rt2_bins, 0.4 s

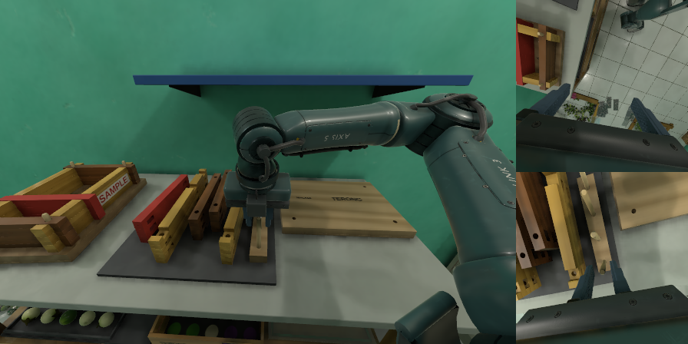R 385 -152 966, 23 -11 -97, -44 -90 0, 29. L 400 422 1156, 0 -1 -100, -94 34 0, 110. Base. Camera 113 -36 1239, 81 -34 -47, -39 -92 0

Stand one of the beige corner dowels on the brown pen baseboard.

0 128 128 115 129 128 128 254 128 128 128 128 128 128 0 128 128 128
